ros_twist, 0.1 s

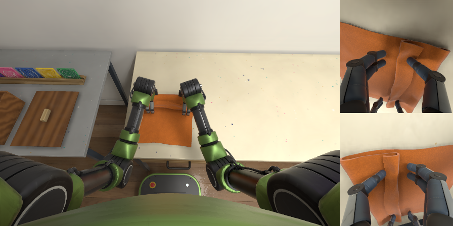R 517 -87 830, -16 1 -99, -98 7 16, 45, tips 0 -31 146, 12 30 146, -12 31 147. L 528 104 830, -15 0 -99, 99 -1 -15, 44, tips 0 31 145, 12 -30 146, -12 -30 147. Base. Head 0 63. Camera 97 0 1603, 45 0 -89, 0 -100 0

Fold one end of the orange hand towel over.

right_twist: {linear: {x: -0.046, y: -0.004, z: 0.002}, angular: {x: 0.00, y: 0.00, z: 0.00}}
right_gripper: {position: 0.044}
right_thumb: {thumb_x: 0.000, thumb_y: 0.000, thumb_z: 0.000}
right_index: {index_x: 0.000, index_y: 0.000, index_z: 0.000}
right_middle: {middle_x: 0.000, middle_y: 0.000, middle_z: 0.000}
left_twist: {linear: {x: -0.049, y: 0.006, z: -0.001}, angular: {x: 0.00, y: 0.00, z: 0.00}}
left_gripper: {position: 0.044}
left_thumb: {thumb_x: 0.000, thumb_y: 0.000, thumb_z: 0.000}
left_index: {index_x: 0.000, index_y: 0.000, index_z: 0.000}
left_middle: {middle_x: 0.000, middle_y: 0.000, middle_z: 0.000}
cmd_vel: {linear: {x: 0.000, y: 0.000}, angular: {z: 0.00}}
head: {pan: 0.00, tilt: 0.00}
